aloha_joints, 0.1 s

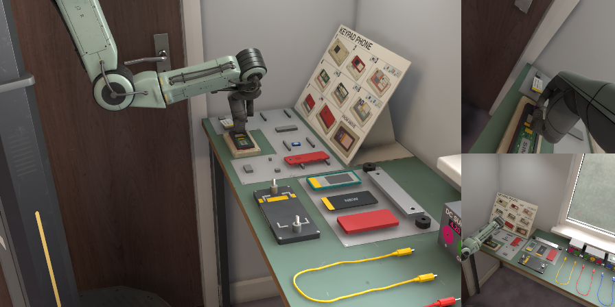R joints 29 6 94 37 -96 -82, 498 -93 27, 0 0 -100, 53 85 0, 0, tips 22 43 129, 24 69 131, 8 53 81, -13 50 72. Torso joints 721. Camera -404 -1189 667, 55 70 -45, 77 -64 -4
[0.511, 0.107, 1.642, 0.651, -1.683, -1.427, 0.00, 0.022, 0.043, 0.129, 0.024, 0.069, 0.131, 0.008, 0.053, 0.081, -0.013, 0.050, 0.072, 0.721]

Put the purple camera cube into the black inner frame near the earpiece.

[0.511, 0.118, 1.624, 0.649, -1.692, -1.420, 0.00, 0.023, 0.046, 0.127, 0.025, 0.066, 0.129, 0.008, 0.053, 0.081, -0.013, 0.050, 0.072, 0.721]
